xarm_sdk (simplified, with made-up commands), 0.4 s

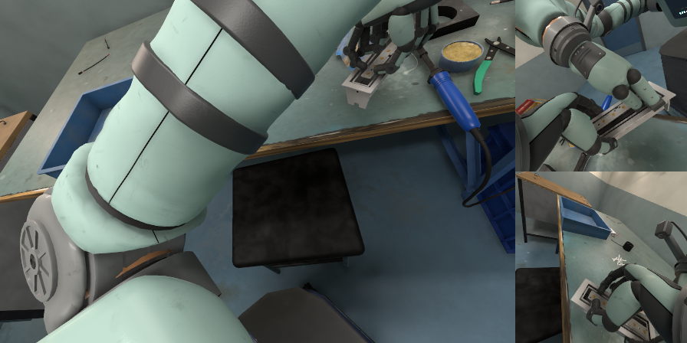R 534 205 99, -30 -2 -95, 0 100 -3, 5, tips 16 25 91, 17 48 92, 5 38 53. L 607 208 90, -24 -6 -97, -10 99 -4, 32, tips 11 -16 104, 18 -61 105, 4 -61 105. Camera 259 62 355, 16 54 -83, 67 -68 -31
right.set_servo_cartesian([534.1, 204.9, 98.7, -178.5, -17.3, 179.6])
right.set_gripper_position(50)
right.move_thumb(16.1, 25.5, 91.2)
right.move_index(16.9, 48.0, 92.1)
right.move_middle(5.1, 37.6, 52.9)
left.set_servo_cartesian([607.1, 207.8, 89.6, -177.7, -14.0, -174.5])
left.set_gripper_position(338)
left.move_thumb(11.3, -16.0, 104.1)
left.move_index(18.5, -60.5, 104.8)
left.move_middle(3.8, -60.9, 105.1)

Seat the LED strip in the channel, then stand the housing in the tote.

right.set_servo_cartesian([536.2, 204.9, 96.6, -178.5, -17.1, 179.5])
right.set_gripper_position(0)
right.move_thumb(17.2, 37.6, 85.2)
right.move_index(17.3, 37.4, 85.7)
right.move_middle(5.1, 37.6, 52.8)
left.set_servo_cartesian([607.1, 207.7, 89.9, -177.7, -14.1, -174.5])
left.set_gripper_position(181)
left.move_thumb(14.3, -35.0, 100.1)
left.move_index(18.0, -49.0, 101.9)
left.move_middle(3.8, -53.5, 103.3)
